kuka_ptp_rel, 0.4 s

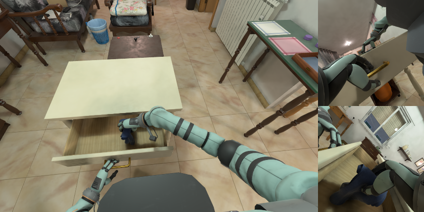R joints 36 13 -49 84 77 -49 -30, 403 115 757, 5 36 -93, 13 92 37, 26, tips 13 18 105, 18 56 105, 4 56 105. L joints -28 32 -30 104 8 25 6, 253 166 699, 52 -47 -71, -75 13 -64, 33, tips 12 -18 104, 18 -68 105, 2 -60 104. Torso joints 242. Base. Head -6 49. Camera 132 -7 1356, 55 -7 -83, -10 -99 1

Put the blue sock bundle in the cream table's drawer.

R: PTP_REL {A1 -2.50, A2 1.77, A3 0.47, A4 -1.16, A5 1.66, A6 -0.21, A7 -4.33}
R: GRIP(22.5)
R: SET_middle({middle_x 0.0, middle_y -1.6, middle_z 0.5})
L: PTP_REL {A1 0.02, A2 0.03, A3 0.03, A4 0.07, A5 0.04, A6 -0.08, A7 0.05}
L: GRIP(40.1)
L: SET_thumb({thumb_x 0.1, thumb_y -2.7, thumb_z 1.3})
L: SET_index({index_x 0.0, index_y 6.0, index_z 0.2})
L: SET_middle({middle_x 0.5, middle_y 3.6, middle_z 1.4})
